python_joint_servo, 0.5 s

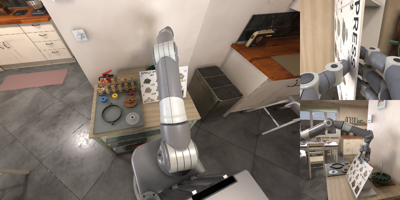R joints 11 56 -20 55 -16 98 -48, 681 -243 252, -20 3 -98, 97 -16 -20, 0, tips 0 -11 175, 30 10 177, 0 10 177, -30 10 178. Torso joints 828. Base. Camera 8 132 907, 55 -20 -81, -34 -94 0
arm.servo_j([0.191, 0.985, -0.353, 0.968, -0.285, 1.713, -0.836])
arm.gripper.move(0.000)
arm.move_thumb(0.000, -0.011, 0.175)
arm.move_index(0.030, 0.010, 0.177)
arm.move_middle(0.000, 0.010, 0.177)
arm.move_ring(-0.030, 0.010, 0.178)
torso.move(0.828)
base.move(0.000, 0.000, 0.000)

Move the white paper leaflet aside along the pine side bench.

arm.servo_j([0.182, 0.943, -0.355, 1.033, -0.278, 1.684, -0.830])
arm.move_thumb(0.000, 0.001, 0.169)
arm.move_index(0.030, 0.004, 0.175)
arm.move_middle(0.000, 0.004, 0.175)
arm.move_ring(-0.030, 0.004, 0.175)
